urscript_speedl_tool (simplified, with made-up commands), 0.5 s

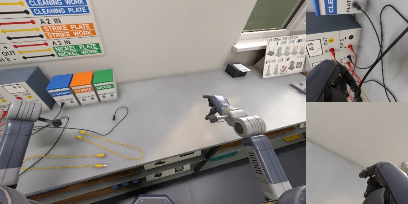R 277 473 423, -15 87 47, 0 -48 88, 72, tips 15 -12 123, 16 105 124, 6 44 74, -10 40 66, -21 39 60. L -573 455 272, -67 64 -38, 38 -15 -91, 1, tips 18 -35 106, 18 -58 108, 7 -44 67, -10 -42 59, -21 -41 54. Base. Head 0 46. Camera 581, 0 72 70, 100 0 0

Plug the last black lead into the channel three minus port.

right: speedl(in_tool([0.000, 0.000, 0.000, 0.00, 0.00, 0.00]), a=5)
right: rq_move(66)
right: set_thumb([0.000, 0.000, 0.000])
right: set_index([0.000, 0.000, 0.000])
right: set_middle([0.000, 0.000, 0.000])
right: set_ring([0.000, 0.000, 0.000])
right: set_little([0.000, 0.000, 0.000])
left: speedl(in_tool([0.000, 0.000, 0.000, 0.00, 0.00, 0.00]), a=5)
left: rq_move(254)
left: set_thumb([0.000, 0.000, 0.000])
left: set_index([0.000, 0.000, 0.000])
left: set_middle([0.000, 0.000, 0.000])
left: set_ring([0.000, 0.000, 0.000])
left: set_little([0.000, 0.000, 0.000])
set_base([-0.033, 0.119, -0.001])
set_head([0.00, 0.00])
